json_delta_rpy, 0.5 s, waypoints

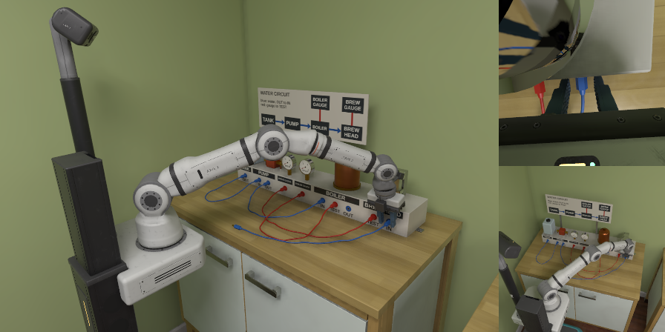R 683 -466 50, 26 0 -97, 1 -100 0, 32. Base. Camera -395 -968 652, 63 71 -32, 73 -68 -5

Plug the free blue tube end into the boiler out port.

{"arm": {"position": {"x": -59.7, "y": 46.1, "z": 54.1}, "rotation": {"roll": -0.2, "pitch": -0.2, "yaw": 12.2}}}
